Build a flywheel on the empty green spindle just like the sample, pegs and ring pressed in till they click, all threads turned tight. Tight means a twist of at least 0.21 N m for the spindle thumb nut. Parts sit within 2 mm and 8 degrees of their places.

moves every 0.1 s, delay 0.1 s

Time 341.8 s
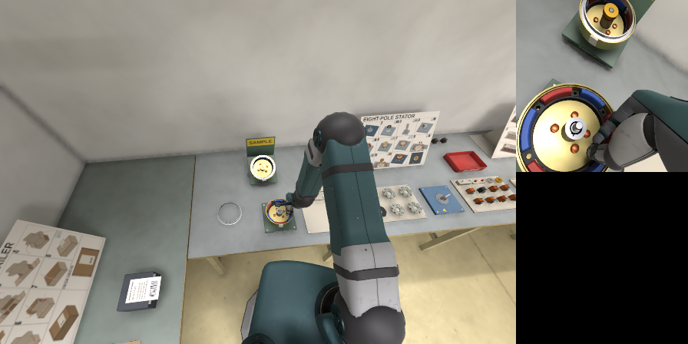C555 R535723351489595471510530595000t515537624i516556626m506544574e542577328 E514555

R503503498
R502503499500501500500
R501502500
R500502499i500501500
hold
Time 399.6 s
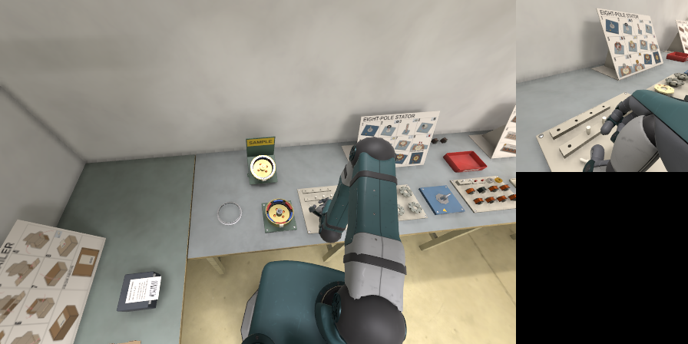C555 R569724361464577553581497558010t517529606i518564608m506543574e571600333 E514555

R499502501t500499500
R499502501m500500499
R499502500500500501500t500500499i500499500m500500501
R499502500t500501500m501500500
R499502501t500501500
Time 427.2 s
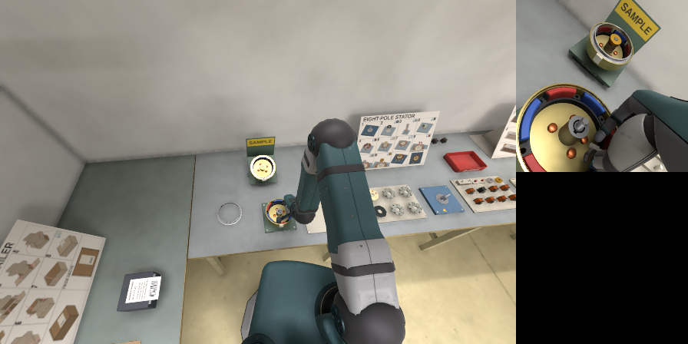C555 R534726354498600498492502600007t516530624i516560625m507544572e540585331 E514555

hold
hold
R500501500
hold
Rt500502500i500499500
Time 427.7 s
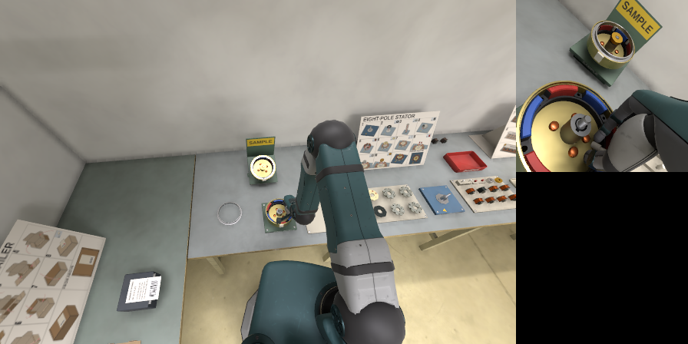C555 R534727354498600498492501600007t516530624i516559625m507544572e541586331 E514555

Rt500504499i500496499m500500498
Rt500504499m500500497
Rt500503499m500500497
Rt500502500m500500497
Rt499501501i499504501m500500505
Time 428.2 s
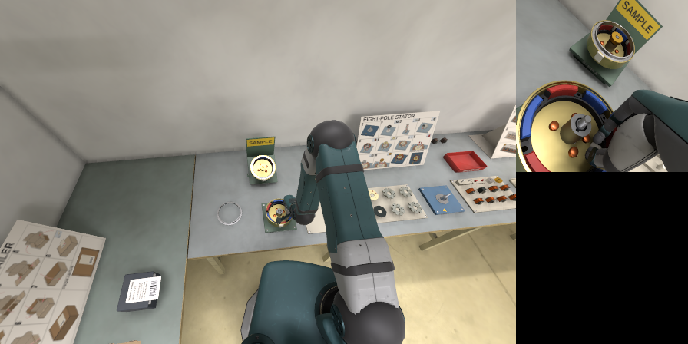C555 R534727354498600498492502600001t516534623i516556624m507544569e541586331 E514555

Rt500499501i500501501m500499505
Rt500502500i500498500m500500501
Rt500503499m500500497
Rt500501501i500503501m499500501
hold
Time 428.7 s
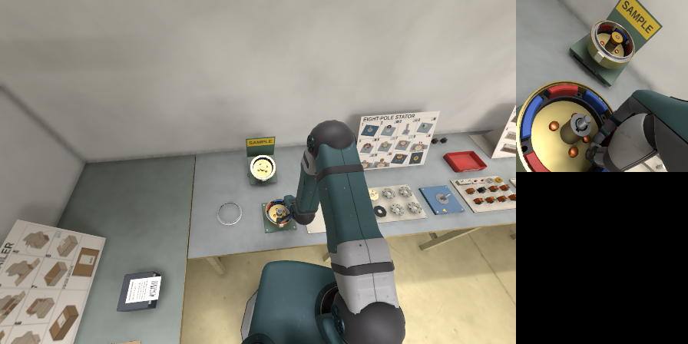C555 R534727354498600498492502600000t515535624i516556625m507544571e541586331 E514555

Ri499505501m500500502
Ri499504501m500500501
hold
Rt500507500i500497501
Ri501495500
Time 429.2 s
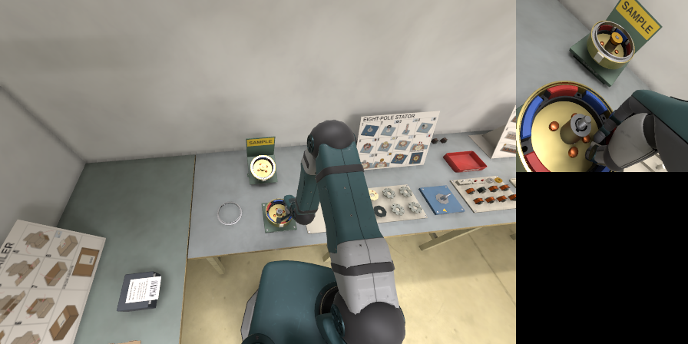C555 R534726354498600498492501600000t515536625i516558626m506543574e540585331 E514555

Rt500507500i501494500
Rt500503499i501496499
Rt500503498m500500499
hold
hold
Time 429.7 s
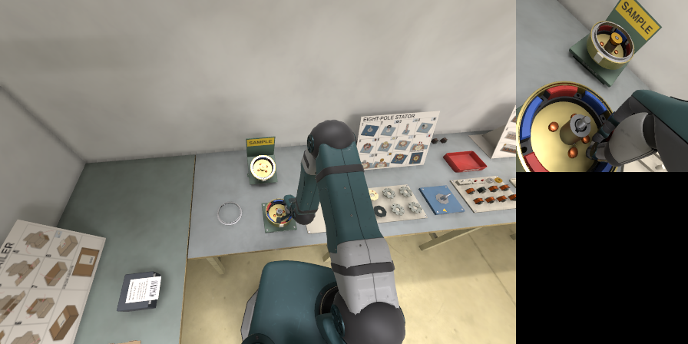C555 R534726354498600499492501600000t515537625i516557626m506543573e541585331 E514555

hold
hold
Rt500502500i500499500
Rt500501500i500501500
Rt500498500i500502500
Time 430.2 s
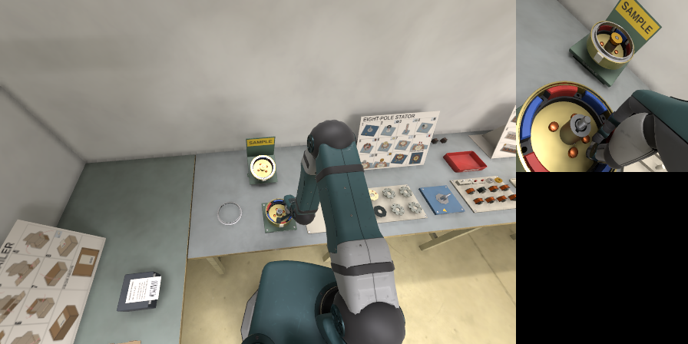C555 R534726354498600499492501600000t515536625i516557626m506543573e541585331 E514555

Rt500497500i500503500
hold
hold
Rt500500499i499503500
hold
Rt500501500
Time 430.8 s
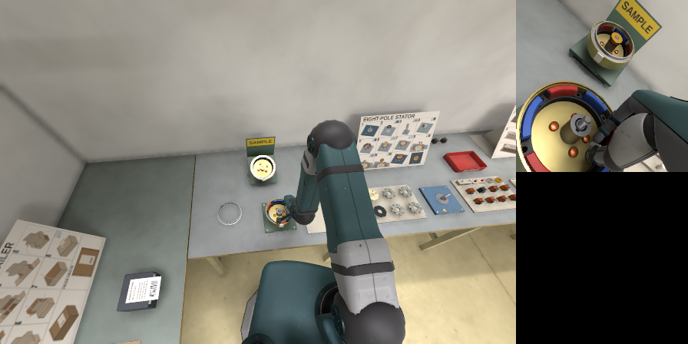C555 R534727354498600498492501600002t515534624i516558626m506543573e541585331 E514555

Ri499503501
Ri500503501
Ri500503501
Ri500503501
Ri500503501
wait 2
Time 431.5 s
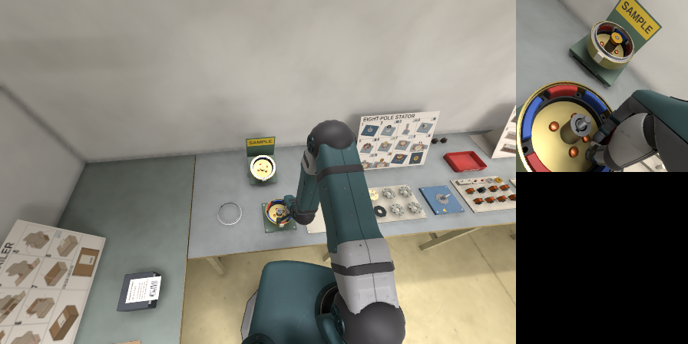C555 R534726354498600498492501600002t515535625i516559626m506543573e540585331 E514555

R500500500
R500498500
R500496500
R500496500i499499500
R500496500t500501500i500497499m500500501
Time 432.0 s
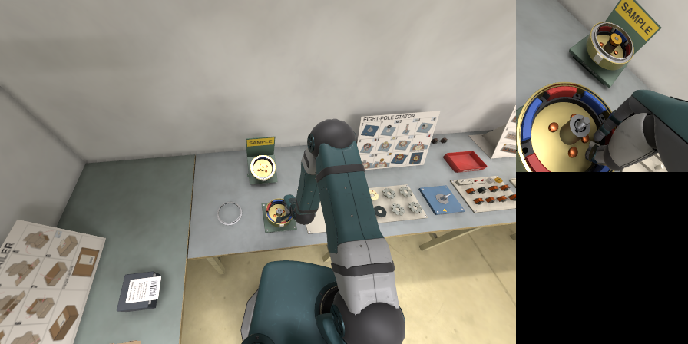C555 R534725354498600498492502600003t515535625i516562627m506543573e540584331 E514555

hold
Rt500501499i500497499
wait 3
Rt500499500i500501500
Rt500498500i500503500
hold
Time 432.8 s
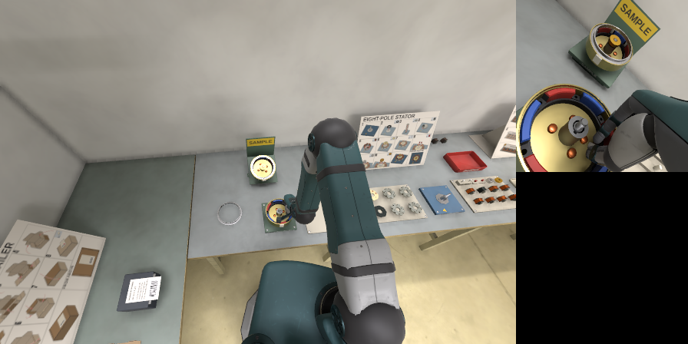C555 R534725354498600498492502600001t515535624i516558626m506543574e540584331 E514555

Rt500498500
hold
R500501500
R500503501
R501505501
R501505501
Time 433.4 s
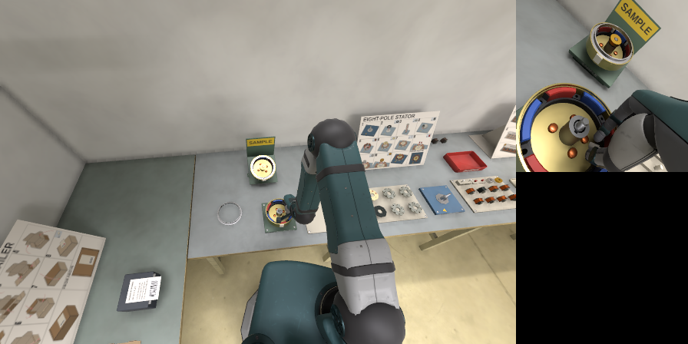C555 R534726354498600498492502600004t515533624i516560626m506543574e541585331 E514555

R500504500
R500502500
hold
Ri499501500
Ri499502500
hold
Rt500501500i499501500
Rt500502500i500499500
Rt501506498i501494498m500500498
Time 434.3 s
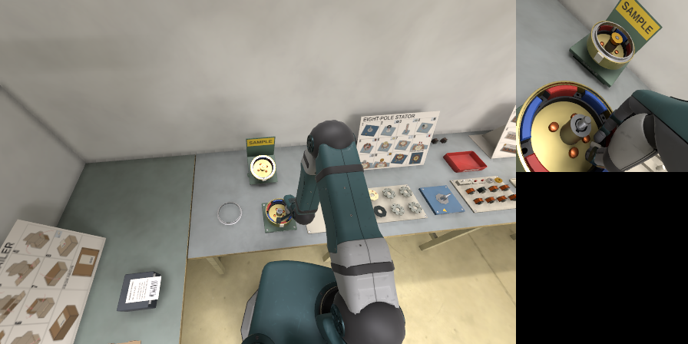C555 R534727354498600499492501600002t515534624i516559625m506543574e541586331 E514555

Rt501511497i502490497m500500497
Rt501511496i502489496m500500497
Rt500508498i501493498m500500497
Ri501493498m500500497
Rm500500497
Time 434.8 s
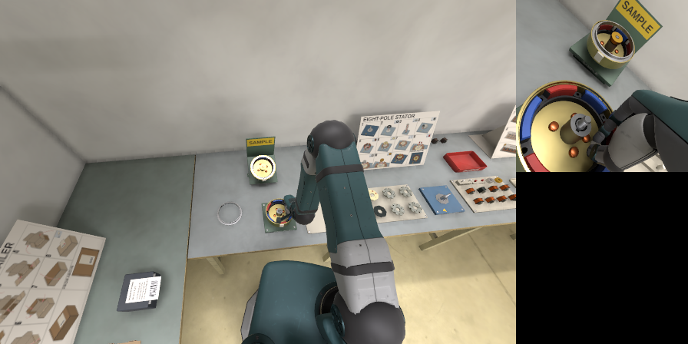C555 R534727354498600498492501600000t515537623i516556624m506544570e541586331 E514555

Rt501509497i501492497m500500497
Ri501491497m500500497
hold
Rt501510497m500500497
Ri502490497m500500497
Ri502491497
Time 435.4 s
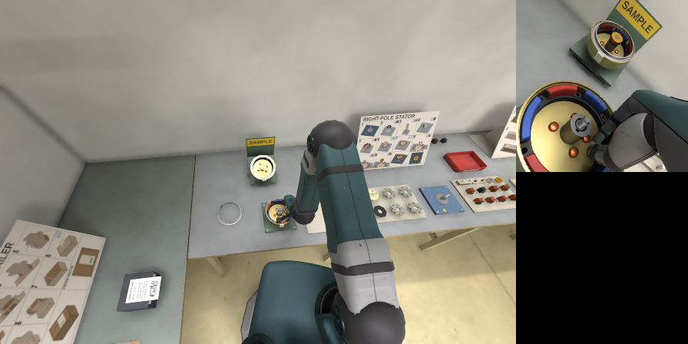C555 R534727354498600498492501600000t516537623i516555625m506544565e541586331 E514555

R500499500t501509497m500501498
R500497500t501507498i501493497
R500496500t500505498i500495498
R500496500t500502499i499499499m500500501
R500497500t500501500m500499502
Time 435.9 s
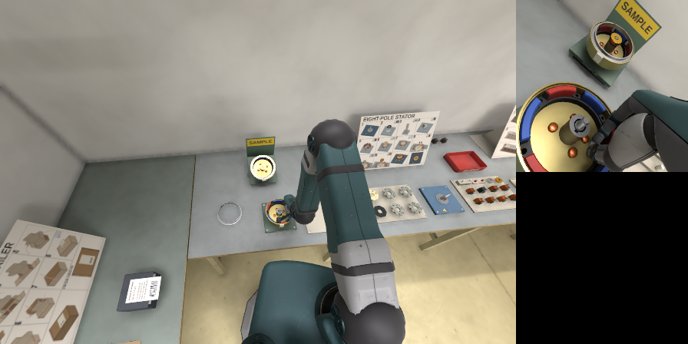C555 R534726354498600498492502600000t515537624i517555625m506545563e541584331 E514555

R500498501i500499500m500499503
Rt501504499i501497499
R500499500
hold
Ri500497499
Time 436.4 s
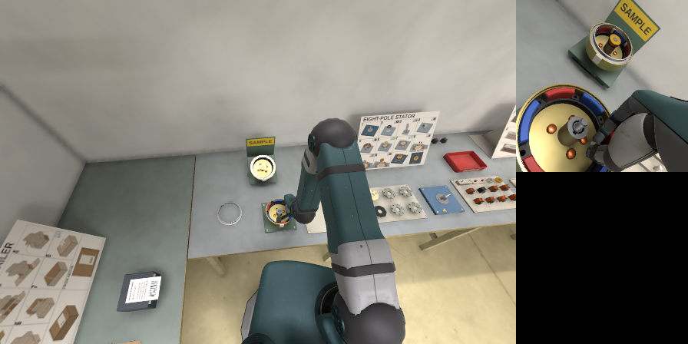C555 R534725354498600498492502600000t516537624i517556625m506544566e541584331 E514555

Ri500496499
R500497500t500504499
R500491500
R500484500
R500479499
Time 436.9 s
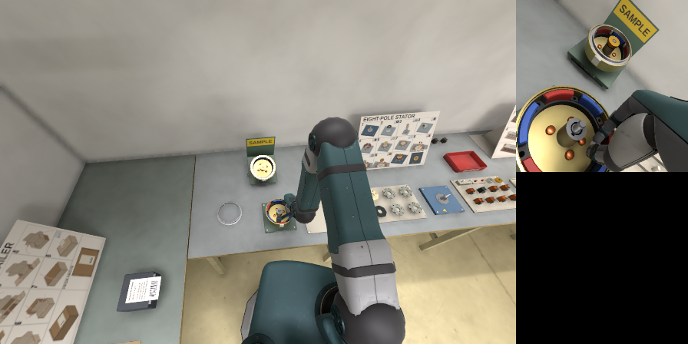C555 R534722354498600498492501600000t515537624i516556625m506544566e541580329 E514555

R505479500500504502500t500503499
R512481502501510505500i500497499
R517488503502514507500t500502499m500500501
R520496503503515507500
R521502503503516508500t501502500
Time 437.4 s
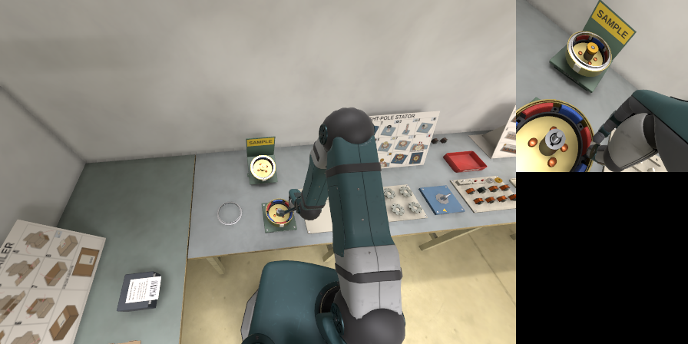C555 R539713355491600501507499600000t515537624i516556625m506544566e546574327 E514555

R522505504504517508500t501503499m500500501
R522506503504517508500t501504499i501496499
R522506503504516508500m500500499
R522506503505516508500m500500499
R522507503505516509500i500497499
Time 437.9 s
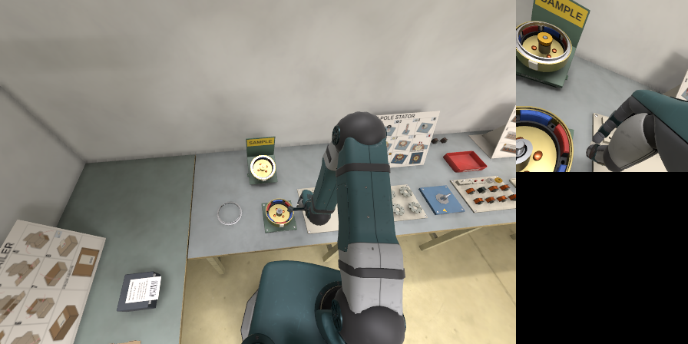C555 R549716357478597513536496593000t516537624i517556625m506544567e555580329 E514555

R522508503505516509500t500503499
R522508502505516509500i500498499m500500501
R523508502505516509500
R523509502505516509500
R522511502506515509500i501497499
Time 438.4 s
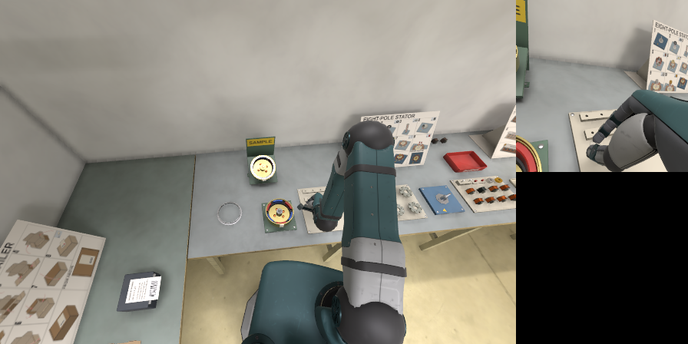C555 R560720360468590529562497578000t515537624i516556625m506544567e564588331 E514555

R522513502506515508500t501504499i501496499
R520516502505513507500m500500499
R515520501504509506500
R509521501503506503500
R505518500i500496499m500500499
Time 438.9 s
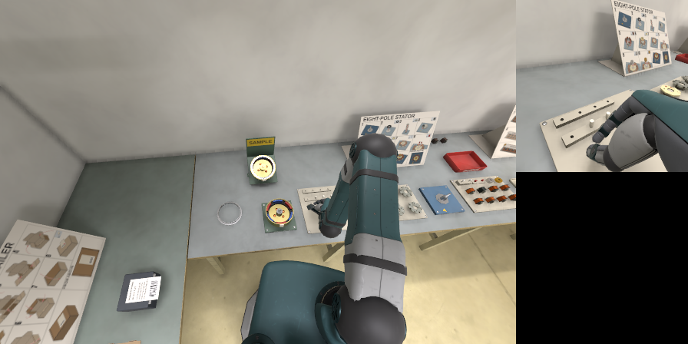C555 R568728361465582544578500562000t516537624i517556625m506544567e570601333 E514555

R502512500t501503500
R501506500500500500500i500497499
Rm500500501
Rt500503499
hold
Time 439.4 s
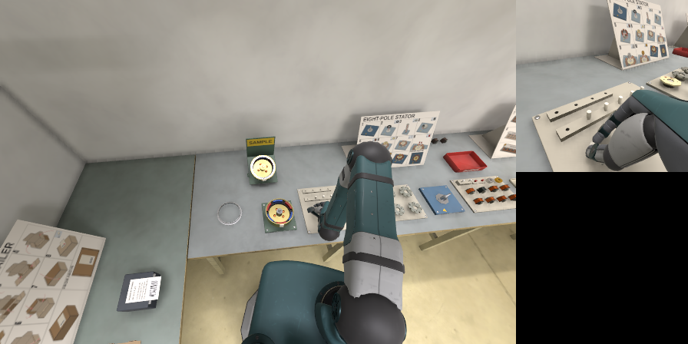C555 R569732361465582545579500561000t516537624i516556625m507544566e571605333 E514555

Rm500500501
Ri500498500m500500501
R500502500t500502500i500499500m500500502
R500506500499499499500t500501500m500500502
R500506500496496497500m500500503
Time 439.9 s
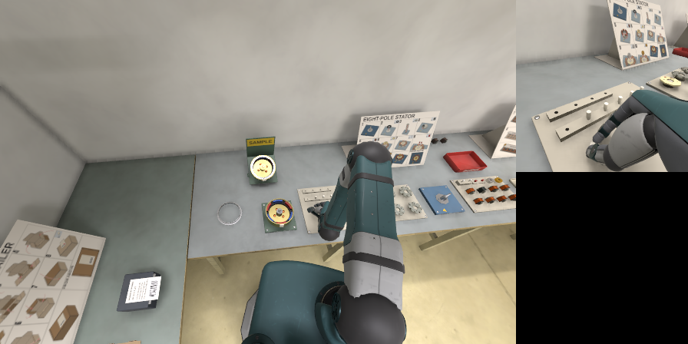C555 R569733361465582545579500562000t516537624i516556625m507544568e571605334 E514555

R500503501493492494500
R500502502491489491500t498500500i500499500m500500502
R499502503490487490500
R499502502490486490500m500500501
R499502502490486490500m500500501
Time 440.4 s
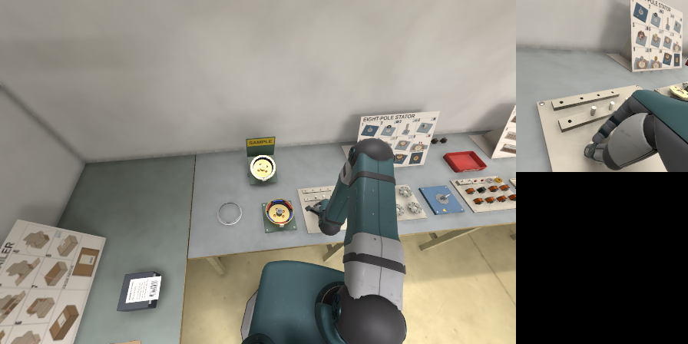C555 R569734362471591528567499574000t518536625i516555625m507544571e570599333 E514555

R499502502491486490500
R498502501493485490500
R498502501494484489500m500500501
R498502501494484489500
R498502501494484490500
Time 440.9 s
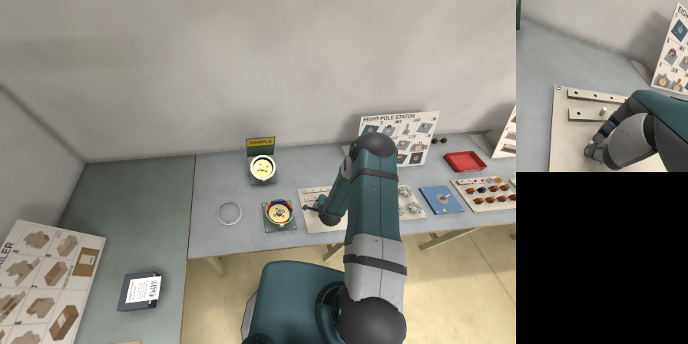C555 R569734362484598509545499589000t518537625i516556626m507544572e568594333 E514555

R498502501495484490500
R499502501497486491500
R498502500498489492500
R498502500498492495500
hold
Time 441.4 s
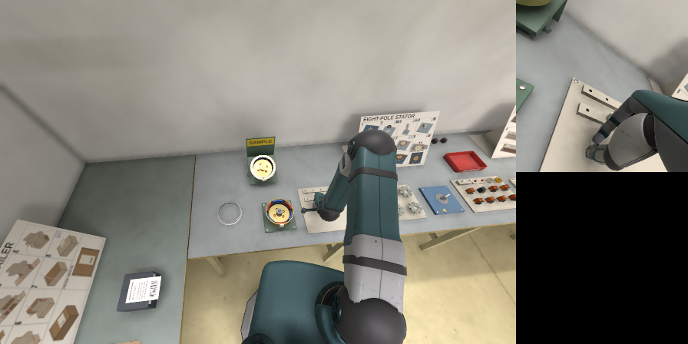C555 R569734362499600501523499597000t516537624i516556626m507544573e566593332 E514555

hold
R500503499500499499500
R499502499499495497500
R498502499499491494500
R498501500499488492500
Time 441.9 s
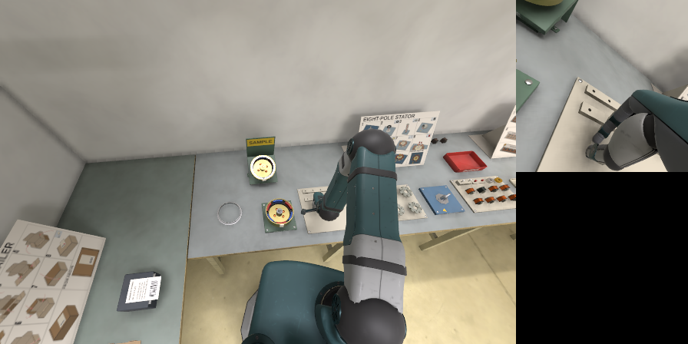C555 R569734362503600500517500599000t515536624i516556626m507544573e566593332 E514555

R498501499499486490500
R498501499499485489500
R498502499500485489500
R498502499501485489500
R497502499501485489500t500501500
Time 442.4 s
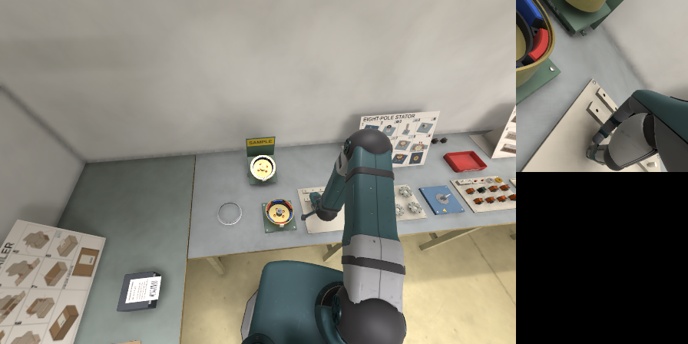C555 R569733362521598503491499600000t515536624i516556626m507544573e564593333 E514555

R497502499501486489500
R498502499502486489500
R498502498503486488500
R498502498504487488500
R498503498505487488500
